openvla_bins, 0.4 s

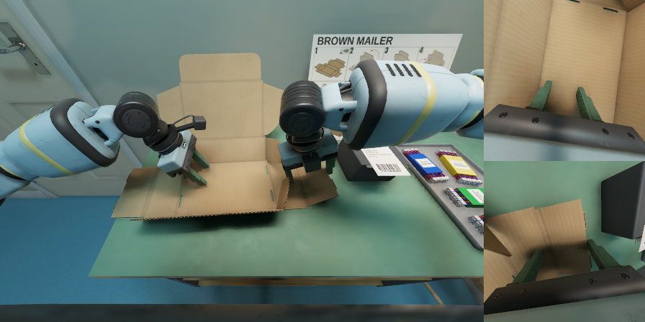R 177 33 431, 37 58 73, 93 -28 -25, 85. L -107 33 456, 43 58 69, 0 76 -65, 48. Base. Head 0 50. Camera 388, 0 -65 -76

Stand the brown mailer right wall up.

120 119 117 125 86 163 194 128 128 128 128 128 128 112 128 128 128 128 128
